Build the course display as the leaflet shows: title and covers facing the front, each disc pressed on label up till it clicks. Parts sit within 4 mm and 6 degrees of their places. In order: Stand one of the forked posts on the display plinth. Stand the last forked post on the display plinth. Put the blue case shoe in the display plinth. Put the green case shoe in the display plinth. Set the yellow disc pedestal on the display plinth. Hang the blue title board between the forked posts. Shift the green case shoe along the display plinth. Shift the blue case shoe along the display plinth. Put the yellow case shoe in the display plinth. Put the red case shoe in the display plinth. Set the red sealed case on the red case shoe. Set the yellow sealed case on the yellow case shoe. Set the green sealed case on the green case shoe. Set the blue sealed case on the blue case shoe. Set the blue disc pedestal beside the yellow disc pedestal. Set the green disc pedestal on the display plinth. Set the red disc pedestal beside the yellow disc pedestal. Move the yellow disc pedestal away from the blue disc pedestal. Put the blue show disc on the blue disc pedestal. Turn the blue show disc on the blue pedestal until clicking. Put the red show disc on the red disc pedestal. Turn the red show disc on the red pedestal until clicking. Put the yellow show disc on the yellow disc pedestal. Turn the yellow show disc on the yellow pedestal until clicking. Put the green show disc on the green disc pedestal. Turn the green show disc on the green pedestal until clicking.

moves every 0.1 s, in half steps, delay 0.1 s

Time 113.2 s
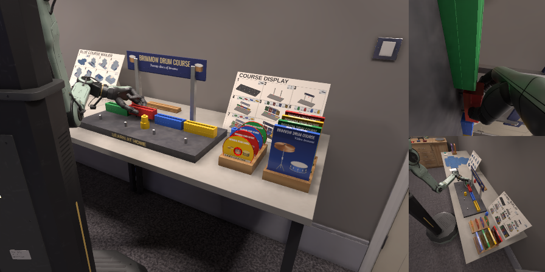C525 R426606547579551467546484587031t519531649i531579650m508582650r486551567e386579454

R499522498
R500512500
R500504500
hold
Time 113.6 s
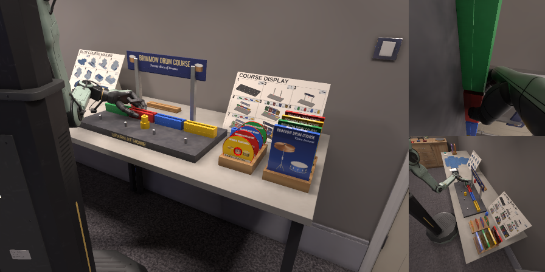C525 R426609547580551467546484587031t519531649i531579650m508582650r486551567e386579454

hold
Rt500510498i499495499m500495499
R500500500t501500500i500500501m500499500
Rt500499500i500501500m500501500
R502498499
Rt500500499i500501500m500501500
R500494500t500499500i500501500m500501500
R500488500t500495500i500506500m500505500r500500501
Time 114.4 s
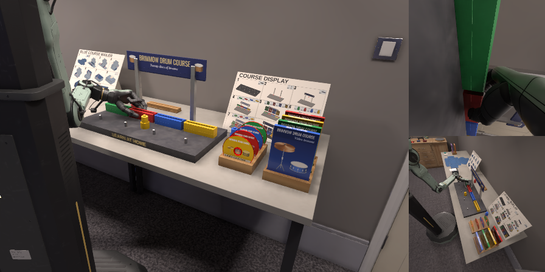C525 R427609547579551467546484587035t519528648i531581650m508584650r486551567e386579454

R500478500t500493500i500508499m500507499r500498506
R500468500t501495500i500507500m500505500
R502460499i500504500m500502500r500499506
R509460491r500499507
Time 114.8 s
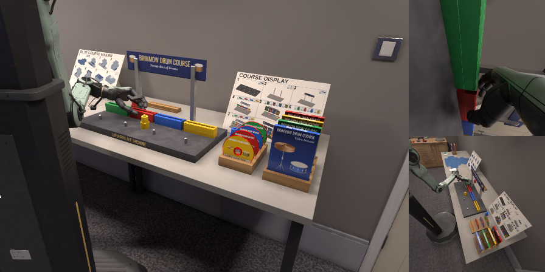C525 R427603547579551467546484587048t519522649i531589650m508590650r486549572e386579454

R521464479498500501500r500499506
R541468461
R562468443499500503500r500500502
R576466430500498504500
